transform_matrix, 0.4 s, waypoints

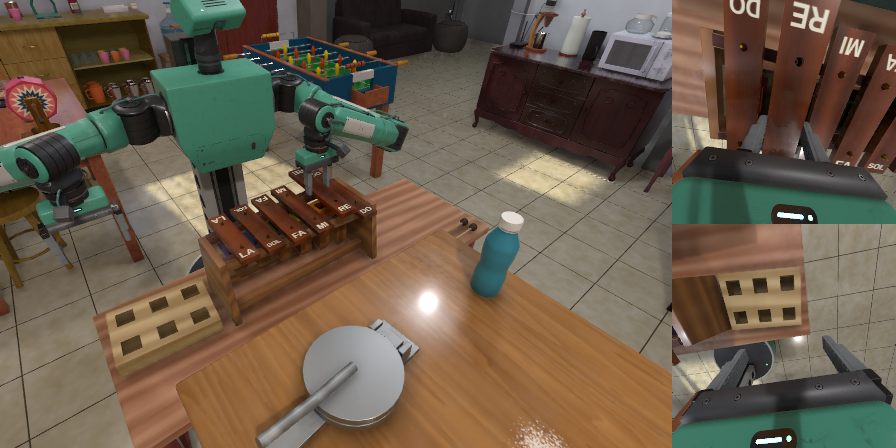R 488 -431 279, 0 1 -100, 9 -100 -1, 110. L 498 113 250, 0 0 -100, 8 -100 0, 48. Base. Camera 1243 -332 800, -65 44 -62, 55 83 2
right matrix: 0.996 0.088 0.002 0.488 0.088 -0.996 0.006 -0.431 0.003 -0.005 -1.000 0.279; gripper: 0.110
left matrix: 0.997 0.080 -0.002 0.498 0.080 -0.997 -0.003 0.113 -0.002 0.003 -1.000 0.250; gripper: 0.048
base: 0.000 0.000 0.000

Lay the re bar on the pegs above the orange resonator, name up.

right matrix: 0.996 0.088 0.002 0.488 0.088 -0.996 0.005 -0.431 0.003 -0.005 -1.000 0.280
left matrix: 0.997 0.079 -0.001 0.499 0.079 -0.997 -0.003 0.112 -0.001 0.003 -1.000 0.245; gripper: 0.038
